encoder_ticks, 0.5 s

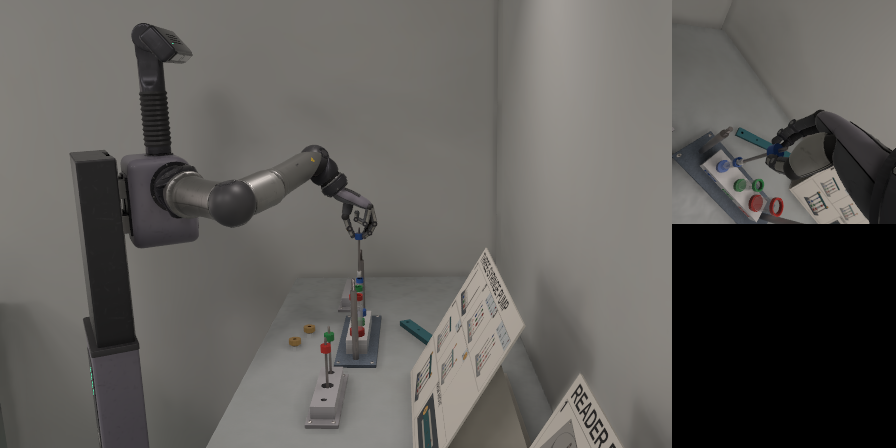R joints 116 87 76 127 -115 -82 64, 442 -301 242, 0 0 -100, 91 -41 0, 13, tips 13 25 104, 20 50 105, 5 51 105, -8 36 47. Torso joints 808. Base. Camera -221 -1709 604, 39 90 -21, 91 -40 -4
3363,3041,2912,3493,740,1117,2777,13,13,25,104,20,50,105,5,51,105,-8,36,47,808,0,0,2048

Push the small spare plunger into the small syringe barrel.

3354,3046,2901,3497,726,1130,2783,0,13,36,100,19,45,103,5,46,103,-8,36,47,808,0,0,2048
